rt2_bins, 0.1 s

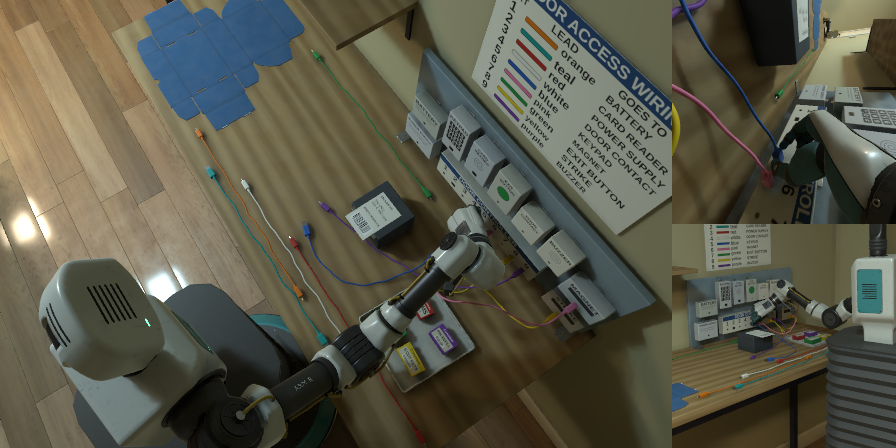R 709 -197 68, 68 -9 -73, 9 100 -3, 9, tips 18 31 124, 15 64 125, 7 45 63, -10 43 56, -22 42 51. Base. Camera 203 -315 1216, 22 29 -93, 72 -69 -5

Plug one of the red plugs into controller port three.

0 122 127 138 130 127 124 229 127 128 128 129 129 128 127 127 128 128 129 127 127 129 129 128 128 128
